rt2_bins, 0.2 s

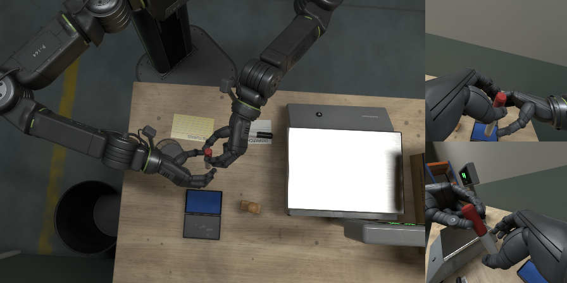R 495 -277 227, 25 81 -52, 97 -21 14, 40, tips 12 13 105, 18 66 105, 3 66 105, -11 66 102, -23 68 92. L 490 -263 285, -25 -80 -54, -92 37 -14, 14, tips 12 -24 104, 19 -49 105, 5 -53 105, -8 -35 47, -18 -35 42. Camera 565 -316 1052, -12 10 -99, 66 75 0

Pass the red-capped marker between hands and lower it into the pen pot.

0 124 115 136 128 128 128 118 128 128 128 128 128 128 128 128 128 128 128 128 128 128 128 126 127 128 128 128 127 255 128 128 128 128 128 128 128 128 128 128 128 128 128 128 128
